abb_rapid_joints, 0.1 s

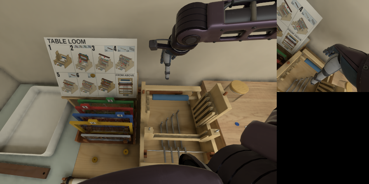R joints 128 54 -119 131 81 -75 85, 424 -167 1168, -17 3 -98, 97 -17 -17, 81, tips 13 -10 103, 18 89 104, 3 90 105, -11 90 102, -24 88 86. Torso joints 777. Base. Head -10 56. Camera 124 -13 1486, 55 -10 -83, -17 -99 0
MoveAbsJ [128.4,54.3,-119.2,130.5,81.1,-75.1,84.9], vmax, fine, tool0;
g_MoveTo 80.6;
Set_thumb [12.6,-10.4,103.3];
Set_index [17.7,89.1,104.2];
Set_middle [3.3,89.7,105.2];
Set_ring [-10.5,90.0,102.1];
Set_little [-23.7,87.9,85.7];
Set_torso [777.4];
Set_base [0.0,0.0,0.0];
Set_head [-9.9,55.9];

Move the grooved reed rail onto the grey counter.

MoveAbsJ [128.9,54.8,-119.2,131.4,81.1,-75.4,85.1], vmax, fine, tool0;
Set_thumb [12.5,-10.3,103.3];
Set_index [17.8,89.0,104.3];
Set_middle [3.3,89.6,105.3];
Set_ring [-10.6,89.9,102.2];
Set_little [-23.7,87.8,85.8];
Set_base [22.1,8.6,-1.2];
